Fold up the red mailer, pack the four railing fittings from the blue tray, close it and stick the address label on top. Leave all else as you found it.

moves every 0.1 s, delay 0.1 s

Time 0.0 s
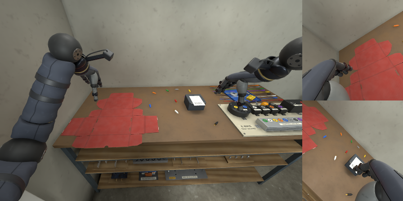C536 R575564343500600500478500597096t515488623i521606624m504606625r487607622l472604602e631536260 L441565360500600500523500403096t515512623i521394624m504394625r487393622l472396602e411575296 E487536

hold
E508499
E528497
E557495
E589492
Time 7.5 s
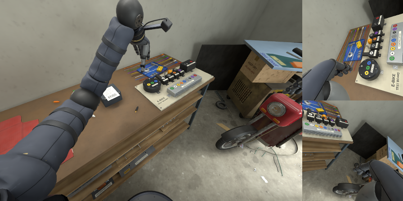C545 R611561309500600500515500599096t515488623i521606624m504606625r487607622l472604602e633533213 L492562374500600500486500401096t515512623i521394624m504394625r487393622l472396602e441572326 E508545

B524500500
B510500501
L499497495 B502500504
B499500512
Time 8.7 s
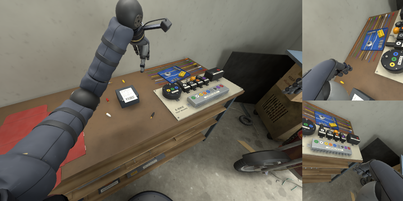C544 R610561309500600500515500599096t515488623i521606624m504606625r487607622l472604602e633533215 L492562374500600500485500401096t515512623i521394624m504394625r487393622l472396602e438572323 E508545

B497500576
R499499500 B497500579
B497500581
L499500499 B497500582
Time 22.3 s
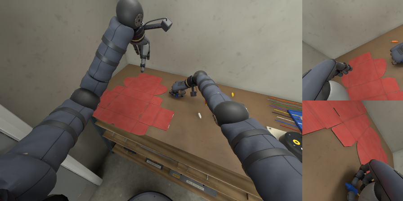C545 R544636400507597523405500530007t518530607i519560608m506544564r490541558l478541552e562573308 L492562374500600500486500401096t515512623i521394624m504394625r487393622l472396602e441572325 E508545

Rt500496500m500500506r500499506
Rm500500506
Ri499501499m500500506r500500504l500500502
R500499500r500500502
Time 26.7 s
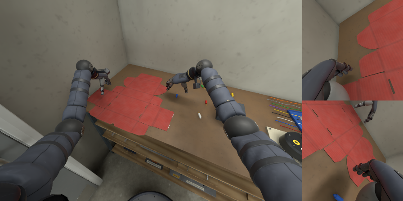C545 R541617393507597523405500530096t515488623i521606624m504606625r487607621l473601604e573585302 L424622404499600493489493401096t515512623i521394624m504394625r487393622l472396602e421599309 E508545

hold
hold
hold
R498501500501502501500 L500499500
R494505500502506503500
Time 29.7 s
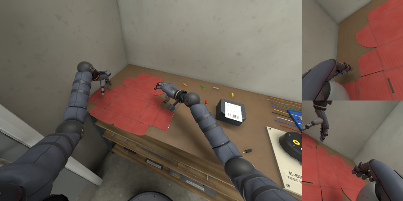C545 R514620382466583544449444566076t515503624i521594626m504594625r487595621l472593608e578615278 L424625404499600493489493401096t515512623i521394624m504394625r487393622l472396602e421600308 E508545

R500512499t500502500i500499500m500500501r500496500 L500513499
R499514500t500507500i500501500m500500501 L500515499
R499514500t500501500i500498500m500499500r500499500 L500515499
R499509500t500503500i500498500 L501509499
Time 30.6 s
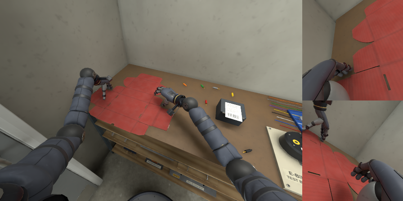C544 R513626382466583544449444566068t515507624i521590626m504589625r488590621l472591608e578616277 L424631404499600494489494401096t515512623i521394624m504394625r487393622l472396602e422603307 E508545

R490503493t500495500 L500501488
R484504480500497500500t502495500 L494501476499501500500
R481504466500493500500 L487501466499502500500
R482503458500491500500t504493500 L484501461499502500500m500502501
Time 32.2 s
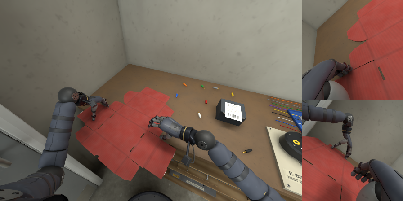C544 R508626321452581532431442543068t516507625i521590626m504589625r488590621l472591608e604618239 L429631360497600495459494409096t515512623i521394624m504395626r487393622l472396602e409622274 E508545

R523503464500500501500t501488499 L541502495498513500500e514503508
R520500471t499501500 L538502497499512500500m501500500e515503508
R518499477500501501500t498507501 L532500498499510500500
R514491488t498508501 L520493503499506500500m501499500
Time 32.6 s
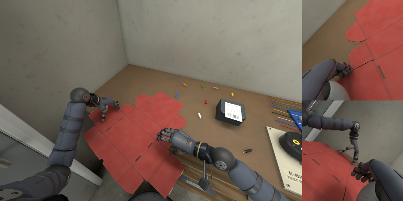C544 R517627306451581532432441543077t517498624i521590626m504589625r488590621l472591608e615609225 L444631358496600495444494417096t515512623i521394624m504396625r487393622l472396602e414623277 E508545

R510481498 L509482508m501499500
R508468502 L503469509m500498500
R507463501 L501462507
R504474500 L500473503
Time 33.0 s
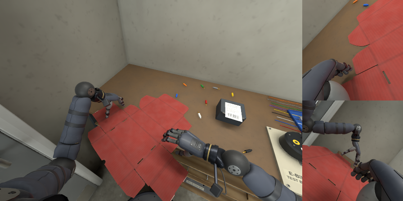C545 R521617304451581532432441544071t515504625i521590626m504589625r488590621l472591608e620604226 L448622360496600495441493419096t515512623i521394624m504394625r487393622l472396602e415618286 E508545

hold
L500499500
hold
hold
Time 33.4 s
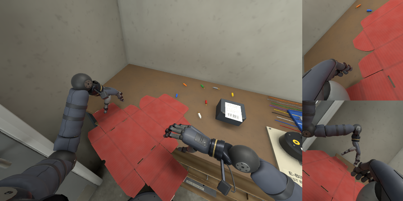C545 R522613305451581532432441544071t515504625i521590626m504589625r488590621l472591608e620603227 L448617361496600495441493419096t515512623i521394624m504394625r487393622l472396602e415617288 E508545

hold
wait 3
B496500498
B484500494
R500500499 B469500487
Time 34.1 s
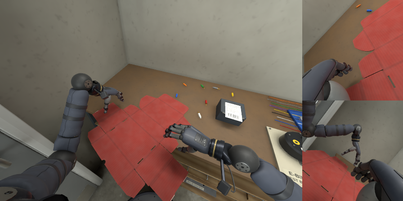C545 R522613304451581532432441544071t515504625i521590626m504589625r488590621l472591608e620603224 L448618360496600494441493419096t515512623i521394624m504394625r487393622l472396602e415617286 E508545

B455501481
B448501477
B447501478
B454501482
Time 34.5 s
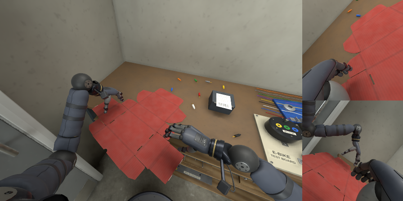C544 R522613305451581532432441544070t515504625i521590626m504589625r488590621l472591608e620603224 L448617361496600495441493419096t515512623i521394624m504394625r487393622l472396602e415617286 E508545

L499502502 B465501486
B482500493
hold
hold
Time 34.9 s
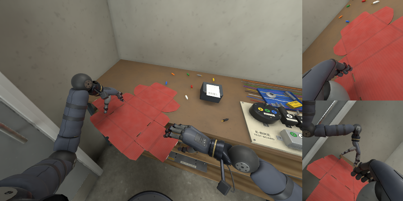C544 R522613305451581533432441544070t515504625i521590626m504589625r488590621l472591608e620603229 L448617361496600495441494419096t515512623i521394624m504394625r487393622l472396602e415617289 E508545

hold
hold
hold
hold
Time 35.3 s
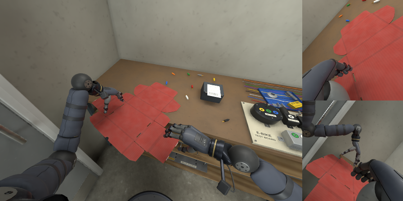C544 R522613305451581532432441544070t515504625i521590626m504589625r488590621l472591608e620603227 L448617361496600495441493419096t515512623i521394624m504394625r487393622l472396602e415617288 E508545

hold
hold
hold
R500500503t500498500m500499500r500499500l500499501 L502501501
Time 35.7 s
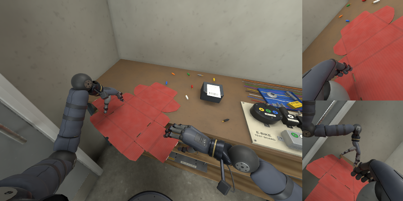C545 R522613305451581532432441544070t515504625i521590626m504589625r488590621l472591608e620603227 L448617361496600495441493419096t515512623i521394624m504394625r487393622l472396602e415617288 E508545

R499504521502498504500t500507500i500492500m500491500r500490500l500493501 L513507512501500499500
R498508540504496508500t500509500i500489500m500489500r500489500l500493501 L525514523503500498500
R499510551505496509500m500495500r500495500l500497500e485514530 L530518529503500498500
R499509552506496510500t500502500m500497500r500497500l500503498e473525526 L530518528503499498500
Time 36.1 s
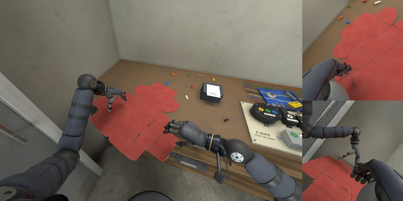C545 R521615316444576533435435539055t515510625i521581626m504580625r488581621l473582611e617606237 L455621367498600497441496419096t515512623i521394624m504394625r487393622l472396602e421617291 E508545

R498509547506496510500t500502500i500498500e465530523 L523518520503499498500
R498512542505497508500t500502500m500498500l499504498 L514519512
R499519528503498505500t500503500l499504498 L506520506
R500527513502499502500i500498500m500498500l499498498 L502519502
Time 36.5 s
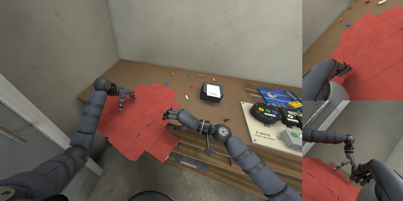C545 R520620336433565535442424531050t515513625i521578626m504579625r488579622l473582611e603618245 L464630375500600499442499419096t515512623i521394624m504394625r487393622l472396602e426619291 E508545

R503531503502500502500t500506499i500496499 L500512500
R503529502502501503500t500501500i500501500m500500499l500498499
R492518510i500502500m500501500l499501499
R481502518 Lm500500501
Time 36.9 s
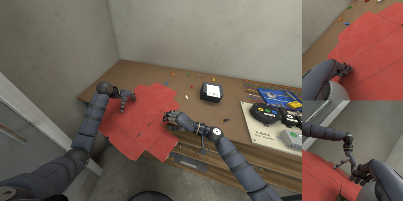C544 R521632339430561537446421528046t515516625i521577625m504578625r488579622l473581610e594624244 L464632376500600502442502419096t515512623i521394624m504394625r487393622l472396602e426620290 E508545

R479484518499500498500
R482472516498500496500e510486529
R481468516497500495500t500501499e514480534 Lm499499501
R477470519497500494500
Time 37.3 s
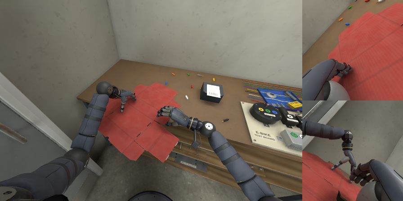C544 R512624346432565535443424530050t516514625i521578625m504579625r488579622l472581609e596619257 L464632376501600502442502419096t515513623i521394624m504394625r487393622l472396602e426620290 E508545

R472480523497500493500t499503499
R469492526496500493500 Lm500498501
R470506525496500493500t499503500
R473515523496501493500 Lt500499500
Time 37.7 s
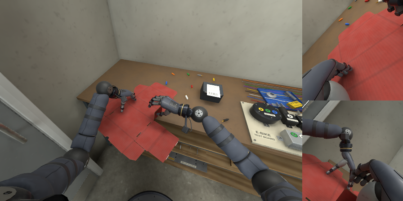C544 R501617355439573531435432533049t515514624i521578625m504579625r488579622l472581609e591612273 L464632376501600502442502419096t515513623i521394624m504394625r487393622l472396602e426620290 E508545

R480520517497501494500
R487519511498500496500t500502500
R494513505
R499504502
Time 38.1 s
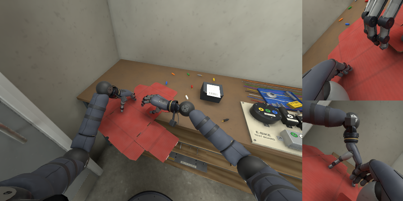C544 R493625361445579528430438536047t515516624i521578625m504579625r488579622l472581609e585611279 L464632376501600502442502419096t515512623i521394624m504394625r487393622l472396602e426620290 E508545

R506495497
R512486492501500502500
R522481484502500504500t500499500 Lm499498500
R530481475503500506500t500498501
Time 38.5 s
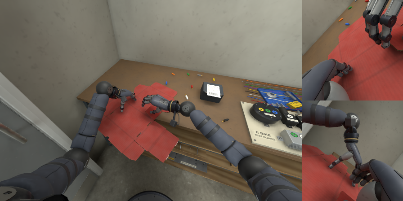C544 R497621358444577529431437536046t515517624i521578625m504579625r488579622l472581609e591611275 L464632376501600502442502419096t515512623i521394624m504394625r487393622l472396602e426620290 E508545

R530486464503500507500t500498500
R523491457503500506500 Lm499497501
R510496454502498505500e524503462 Lt501498500
R496499453501495504500
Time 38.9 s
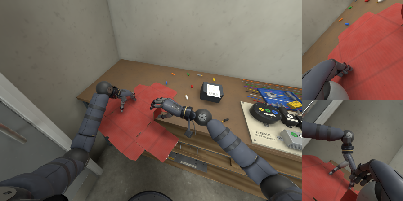C544 R507615342438571533437429532048t515515624i521578625m504579625r488579622l472581609e603613258 L464632376501600502442502419096t515512623i521394624m504394625r487393622l472396602e425620290 E508545

R484502453501493503500 Lt500499500
R477504455501492503500 Lt500501500
R474504455500492503500
R474504455500492503500 Lt500501500m499497500
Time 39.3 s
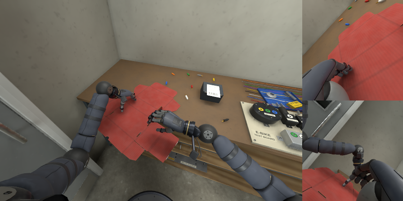C544 R500616321431567528438426525048t515515624i521578625m504579625r488579622l472581609e604616249 L464632376501600502442502419096t515511623i521394624m504394626r487393622l472396602e426620290 E508545

R474506455501492502500
R475509457501493503500 L500507500497500501500
R478516461500496503500
R483525467500498503500
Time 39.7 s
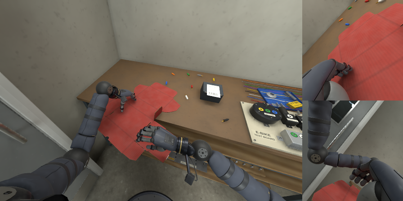C544 R489618301426564522439423517048t515515624i521578625m504579625r488579622l472581609e601620240 L464632376501600502442503419096t515512623i521394624m504394626r487393622l472396602e426620290 E508545

R490530480 Lm500496499
R494531495500500501500 Lt500501500
R490522508
R484509515
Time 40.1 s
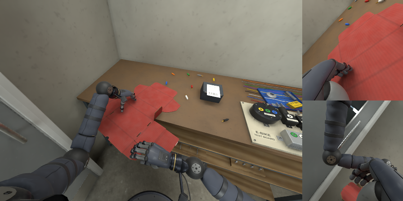C544 R484630294424562521441421517048t515515624i521578625m504579625r488579622l472581609e595625233 L464632376501600502442502419096t515512623i521394624m504394625r487393622l472396602e426620290 E508545

R482492517500500499500e492501530 Lt500501499
R482478516499500497500e497495538
R482469515499499495500e490497536 Lm500498501
R479468517498500494500 Lt500499500
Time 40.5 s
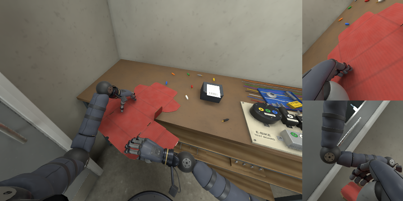C544 R476625300426564521438423517049t515514624i521578625m504579625r488579622l472581609e591625247 L464632376501600502442502419096t515512622i521394624m504392624r487393622l472396602e426620290 E508545

R474476522497501493500 Lt501497501
R470487525497501492500t499502500 Lt501496501
R469501526498500492500 Lt502496501m500501501
R471512524498500492500
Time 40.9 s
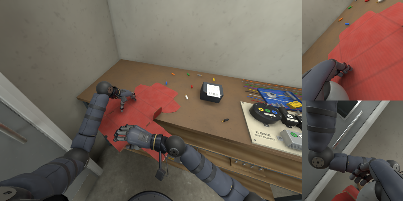C544 R465617309433572519430431520049t516514624i521578625m504579625r488579622l472581609e575627260 L464632376501600502442502419096t514510623i521394624m504391625r487393622l472396602e426620290 E508545

R478519518498500493500t498502501 Lt502497501m500502501
R485521513499500495500 Lm501503501
R492518508500500497500
R496513504 Lm501504501
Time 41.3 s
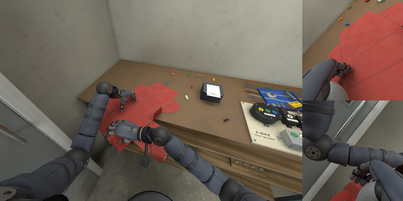C544 R457625316441579517424438521047t515516625i521578625m504579625r488579622l472581609e568626265 L464632376501600502442502419096t515510623i521394624m504391625r487393622l472396602e426620290 E508545

Rt499500499
R501501500t499499499 Lm500505502
R508489495500500502500t500498499
R516477488501500503500t500497500 Lm500506502
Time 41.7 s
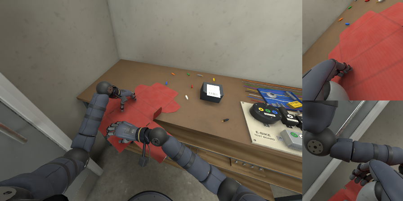C544 R457626316441579517424438521045t514518624i521578625m504579625r488579622l472581609e569626264 L464632376501600502442502419096t515509623i521394624m504391625r487393622l472396602e426620290 E508545

R526475480501500505500
R532481476501500507500 Lm501506501
R522489484501500505500t501499500 Lm501507501
R508496495t501500500
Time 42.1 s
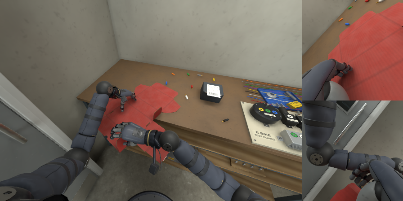C544 R468617307435574519429432520048t514515624i521578625m504579625r488579622l472581609e580626257 L464632376501600502442502419096t515509623i521394624m504392625r487393622l472396602e426620290 E508545

L499507499
Lt501498500m501507501
Lm501508502
hold
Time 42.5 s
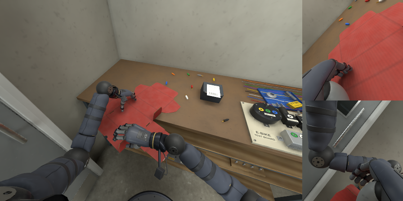C544 R468616307434573519430432519048t515515624i521578625m504579625r488579622l472581609e580626256 L464632376501600502442502419096t516509623i521394624m504392625r487393622l472396602e426619290 E508545

hold
R499501502 Lt500498501m501509502
hold
hold
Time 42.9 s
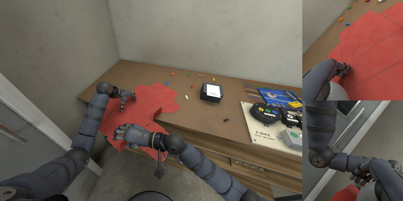C544 R468617307434573519429432519048t515515624i521578625m504579625r488579622l472581609e580626257 L464632376501600502442502419096t516509623i521394624m504392625r487393622l472396602e426619290 E508545

Lm500509502
Lm500510502
hold
R500497502t500504500i500496500m500496500r500496500l500495500 L498504497t499492502i500504501m500510501r500504500l500503502
R501483508499501498500t500512500i500488500m500488500r500488500l500487500e491500508 L496490492499501499500t499493501m500507500r500505500
R503470517499502497500t500512500i500488500m500488500r500488500l501487500 L493475485501502497500t499495501i500506501r500505500l500503502
R509476530499500497500t500511500i500488500m500488500r500488500l501489500 L486471472505504494500t500499500i500506500m500504500r500505500l500504502
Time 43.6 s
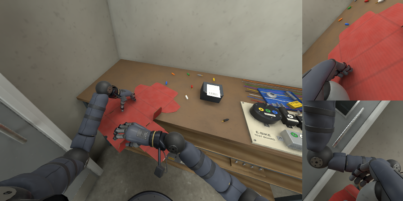C545 R469612309436574519429433521034t515522624i521571626m504571626r488571622l472572609e577625260 L463629374502600502441503419089t515503625i521398625m504400625r488398622l472398604e424620289 E508545

R516491542499497497500t500497500i500494500m500494500r500495500 L481479459508506491500t500494501i500504501m500502500r500505500l500504502
R520500548500495498500t500499500i500499500m500499500r500496500 L479487453510507489500t501480501i500509502m500505500e480518450
R522501550500495499500t500505499i500497499m500499499r500498500 L478489452510507488500t500498500i500502500m500501500e484517445
R522502550500495499500t500503500i500498500m500498500 L477489451510507487500t500493500i500506500m500503500e487514443
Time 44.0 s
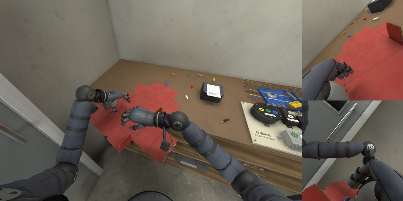C545 R476608327438577515425436518023t515525624i521563626m504564625r488563622l473564609e582616274 L456620357516598514436522426071t515491626i521407627m504404625r488403622l472402606e415626270 E508545

R522504550500495499500t500505500 L477491450510508487500t499512499i500496499m500499500e491511441
R521508548500495500500t500501500m500499500 L479500451511508488500t500509499i500496499m500499500e500509437
R522513546500495501500t501507499i500497499m500498499 L481509452511507488500m500499500e508506434
R523518543500495502500t500501500i500499500m500499500 L482517453510507487500e516503435
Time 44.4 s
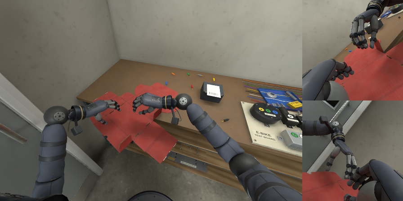C545 R485611348437577510424436512016t515531624i521561626m504561625r488562622l473564609e578609283 L447618337536589527435545439082t515500625i521405626m504403625r488403622l472403606e415630243 E508545

R522521540500496502500t500504499i500498499m500499500 L482522453511508487500e518499439
R515523529501498501500t499499500i500502500m500501500 L483525453511508487500e508490440
R507524517501499500500m500501500 L484528455510507488500e497483445
R502524507t500498501 L487533462510507488500e495483459
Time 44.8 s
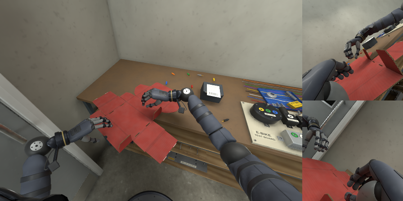C545 R493619362435575507425434507012t515533624i521560625m504561625r488562622l473564609e572606289 L441627317555576535439565455084t515502625i521404625m504403625r488403622l472403606e418627217 E508545

R500525503t500499501 L491539471510506489500e497489476
R499526502 L496546481509506490500e495494491
R499524501 L499548488507505491500e498501504
R500514501500500500500 L500531494504503495500
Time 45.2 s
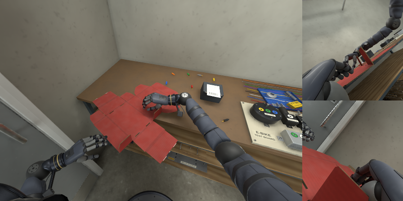C545 R493630364435575507425434507012t515534624i521561625m504561625r488562622l473564609e568607289 L438644306570560539448580470084t515502625i521404625m504403625r488403622l472403606e417624212 E508545

R499508499 L501511498
Rt499491502
Rt499490502
R499505500t499488503
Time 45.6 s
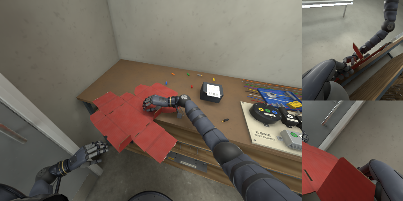C544 R493631364434575507425434507007t515540622i521561625m504561625r488562622l473564609e568607289 L438649305572557539450582473084t515502625i521404625m504403625r488403622l472403606e418625213 E508545

Rt499487503
Rt499485504 L499501501
Rt499484504 L499501502
Rt499483504
Rt499482504
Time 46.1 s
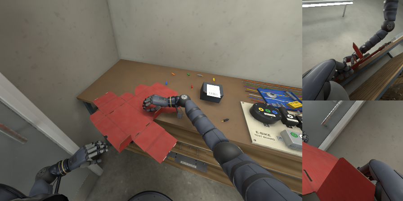C544 R493631365434575507425434507008t515538623i521561625m504561625r488562622l473564609e568607289 L438649306572557539450582473084t515502625i521404625m504403625r488403622l472403606e418625213 E508545

Rt499481504
Rt499480503
Rt499479503 L505500507
Rt499478503 L514499518
L519492522
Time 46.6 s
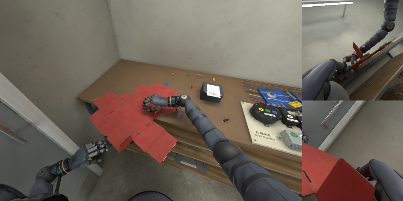C544 R493630365434575507425434507010t515536623i521561625m504561625r488562622l473564609e568607290 L440649308572557539450582473084t515502625i521404625m504403625r488403622l472403606e419626216 E508545

Rt499478503 L517480519
R499509498t501478503 L514467516
Rt505479504 L513459515r499497500
Rt507480504 L513455514
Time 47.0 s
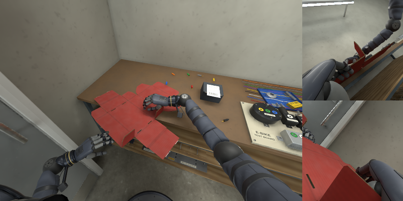C544 R493630365434575508425434506014t509532623i521561625m504561625r488562622l473564609e568607290 L445638315572556540450583473083t515502625i521404625m505405625r488405622l472403606e418627218 E508545

L514454515m499498500r499496499
Rt510482503 L516456518r499497499
Rt511482503 L518458521
Rt512481503 L520461523r499498500e482501527
